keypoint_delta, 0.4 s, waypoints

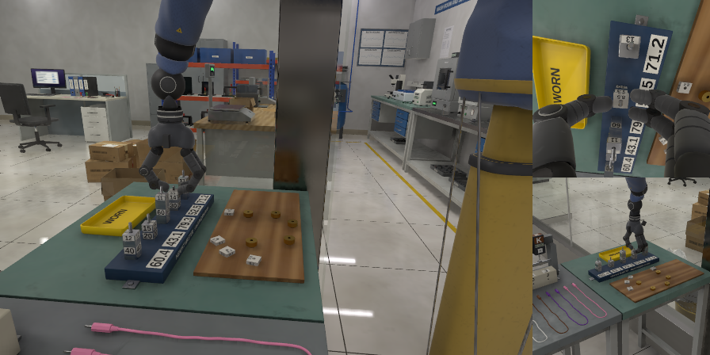R -228 296 791, 0 100 0, 100 0 0, 24, tips 0 -24 159, 15 22 160, -15 22 160. Base. Camera 373, 1 31 95, 100 -3 0

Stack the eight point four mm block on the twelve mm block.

R505473501495501497504501501t500500500i500500500m500500500 B500500500
